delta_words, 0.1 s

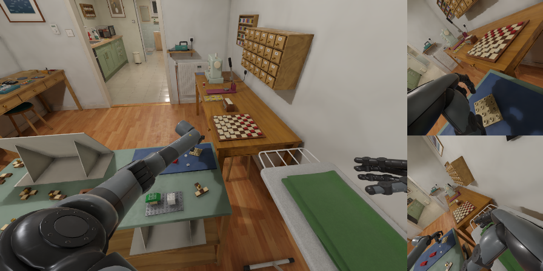R 366 286 230, -78 47 41, 57 25 78, 96, tips 17 -13 122, 29 106 124, 6 107 125, -18 107 121. L -54 627 723, 1 100 0, -18 0 -98, 30, tips 17 -15 108, 27 -78 109, 6 -44 75, -13 -40 67. Camera 683, 0 60 80, 100 0 0

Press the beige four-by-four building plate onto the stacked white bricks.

R right 0 L down 9 near 1 tipaway 0 open 2t500503503i500498504m500500500r500500500
